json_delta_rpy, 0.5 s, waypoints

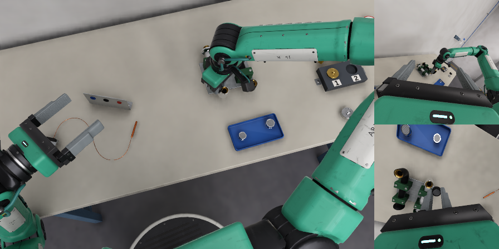R 504 -316 130, -1 1 -100, -42 91 1, 21. L 446 30 388, 42 -91 -9, -84 -42 36, 110. Camera 153 -76 963, 31 -13 -94, -38 -92 0

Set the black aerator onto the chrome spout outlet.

{"right": {"position": {"x": 0.8, "y": -22.6, "z": -3.1}, "rotation": {"roll": -0.6, "pitch": -0.2, "yaw": -1.0}, "grip": 0.10}, "left": {"position": {"x": 0.2, "y": 0.4, "z": -0.2}, "rotation": {"roll": -0.1, "pitch": -0.1, "yaw": 0.0}}}
